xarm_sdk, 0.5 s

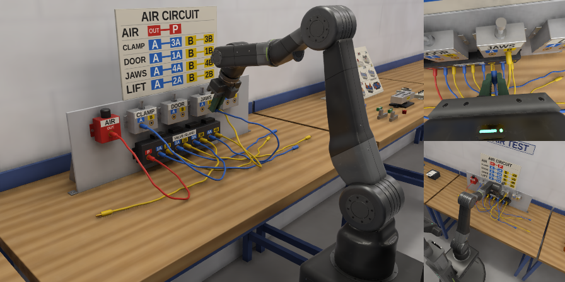R 683 -21 192, 50 4 -87, 9 -100 0, 12. Base. Camera -362 846 555, 73 -59 -34, -64 -77 -1
arm.set_servo_cartesian([683.0, -20.7, 192.2, 179.7, -29.9, 5.3])
arm.set_gripper_position(91)
base.move(0.0, 0.0, 0.0)

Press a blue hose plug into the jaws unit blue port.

arm.set_servo_cartesian([703.1, -17.1, 184.8, 179.8, -29.8, 5.5])
arm.set_gripper_position(0)
base.move(0.1, 0.0, 0.0)
